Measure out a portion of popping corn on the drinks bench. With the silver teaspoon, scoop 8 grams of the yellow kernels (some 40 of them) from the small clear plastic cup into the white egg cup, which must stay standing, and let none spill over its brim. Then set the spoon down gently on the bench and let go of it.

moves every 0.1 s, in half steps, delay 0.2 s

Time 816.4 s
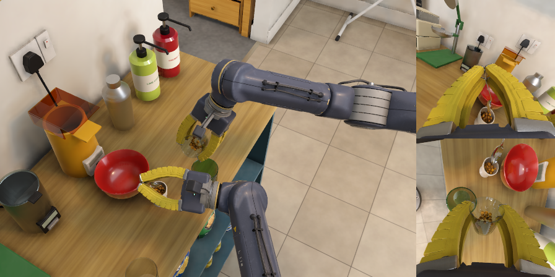C552 R492707408455588487426470560049e603684419 L463694370401504516511444582000e541697277

R521522544471526529500 L517536476524472447500
R520522545471524529500 L517542476521472448500e497484526
R520520545471524529500 L516548473521472448500e498486522
R523522544470526531500 L517550476523472448500e511510528
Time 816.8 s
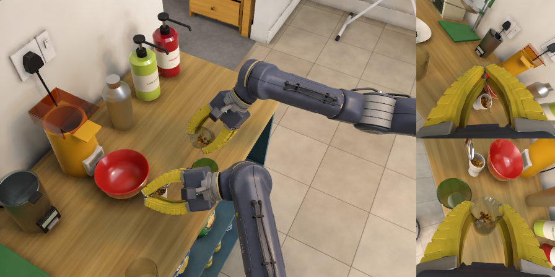C552 R497711417435573480445473579049e617701427 L466701364408539501473433570000e541696282

R523522544470526531500 L519554476523474448500e524530538
R520522545469526528500 L521556477521474450500e531536542
R520520545471524529500 L525564480520474452500e531534542
R521522544471524529500 L525570484519476458500e532534539
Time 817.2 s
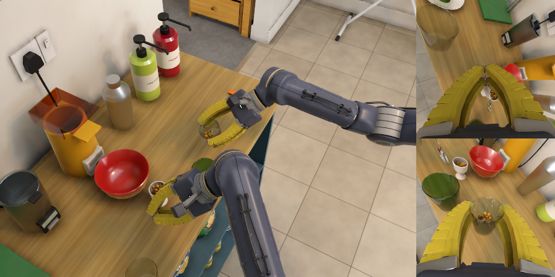C552 R501716427417552480466483593049e632717428 L470712359430571495436441550000e545700289

R518532539474522526500 L515568490510486474500e535538531
R514540529480518519500 L506562495e530536517
R508546517490512512500 L502548499500498500500
R503546505 L500532500
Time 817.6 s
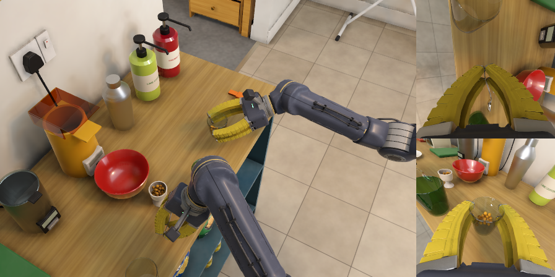C552 R506721436406531485484498599049e642729422 L474726356452588496417456534000e552708295

R500538500 L500524500
R500530500 L500518500500500500510
R500520500 L500512500500500500506
R501514498 L500508500
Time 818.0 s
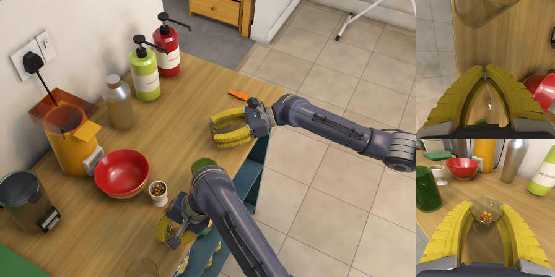C552 R506730438405527488488500599049e644732419 L474733356452587495417456533000e555711296

R501508498498500499500 L500504500
L500502500
hold
R500500500
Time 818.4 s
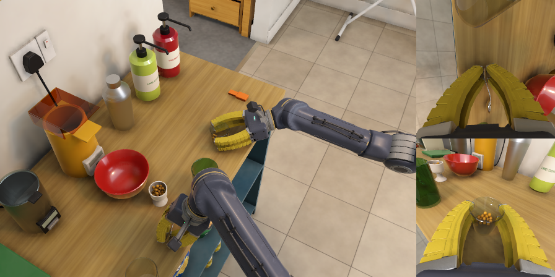C552 R506733437405528488488500599049e644732419 L474735356452587495417456533014e555712296

hold
hold
hold
R500500500500500500527
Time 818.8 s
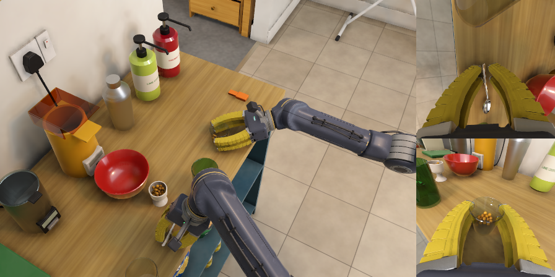C552 R506733437405528488488500599049e644732419 L474735356451587495417456533013e555712296

hold
hold
hold
hold
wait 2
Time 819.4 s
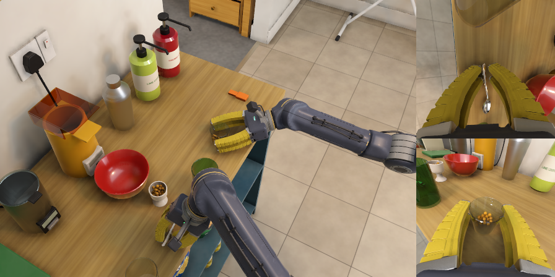C552 R506733437405528488488500599076e644732419 L474735356451587495417456533013e555712296

hold
R506498502 L504494501
R518496503 L510484501
R534492506 L516470501
R546486505 L520460502e483486487
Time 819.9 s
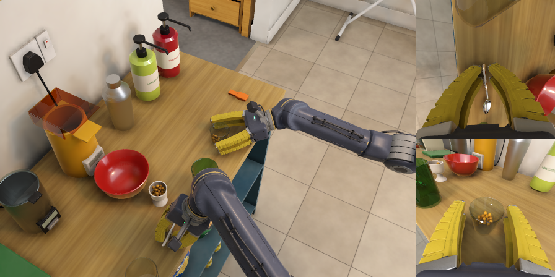C552 R507733437405528488488500599080e645733419 L475734356451587495417456533013e555712296

R555480510 L526446503500500500540e477476485
R563474512 L532432503498500499540e471466485
R569464520 L532424503498500499540e467456486
R571452529 L530428505501500498540e467452486
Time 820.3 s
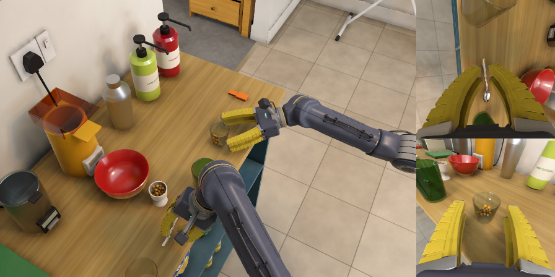C552 R518729439405528489488500599080e656736423 L480724357451587495417455534013e550708293

R566448532 L522442502501500498540
R557452527 L516460503499500498532
R544466521 L508478500
R531476515
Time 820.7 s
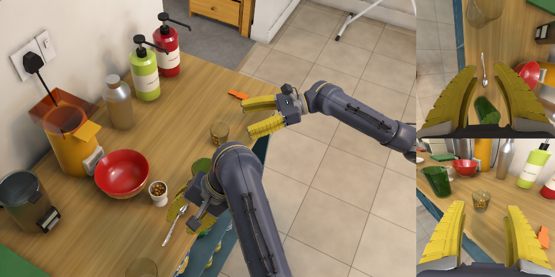C552 R533719445405528489488500599080e667735431 L486710357451587495417455534048e545699290

R517486507 L500498500
R505494504
hold
hold
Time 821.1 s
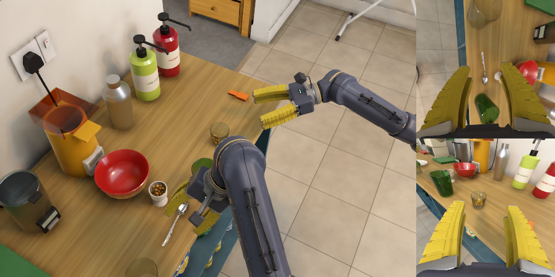C552 R538715447405528488488500599080e671733434 L487708357451587495417456534061e544698290

hold
hold
hold
hold
